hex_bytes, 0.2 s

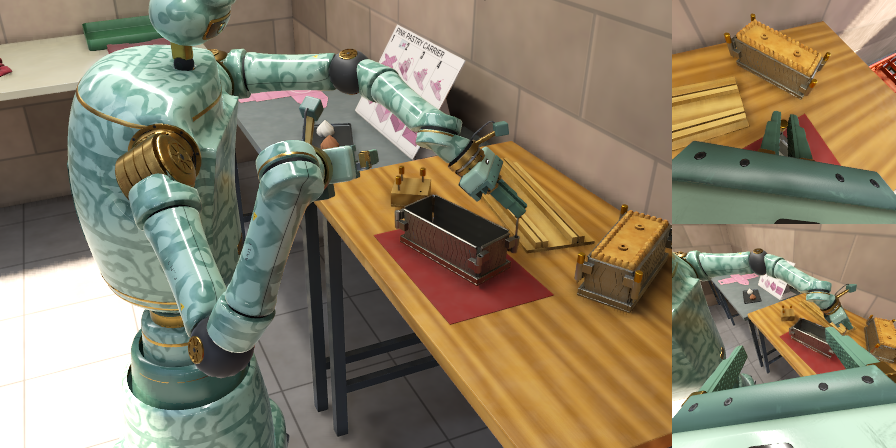R -18 466 997, 26 35 90, 96 -22 -19, 110. L 321 660 1185, 72 65 -25, -33 1 -94, 11. Base. Camera 799, -2 50 87, 100 4 0

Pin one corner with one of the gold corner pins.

8008008008008008000007D67F6820800800800FFF800800800
